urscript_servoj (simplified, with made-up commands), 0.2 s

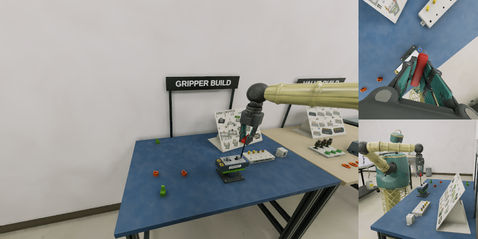R joints 152 53 38 108 -58 -83 -92, 654 -359 233, 1 1 -100, -78 -63 -1, 19. Torso joints 525. Base. Camera 142 -4 560, 92 -3 -39, -3 -100 0
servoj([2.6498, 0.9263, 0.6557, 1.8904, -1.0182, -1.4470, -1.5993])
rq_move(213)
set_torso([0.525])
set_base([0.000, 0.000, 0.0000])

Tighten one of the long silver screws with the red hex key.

servoj([2.6925, 0.8863, 0.5780, 1.8921, -0.9795, -1.4139, -1.1655])
rq_move(255)
set_torso([0.523])
set_base([0.000, 0.000, -0.0001])
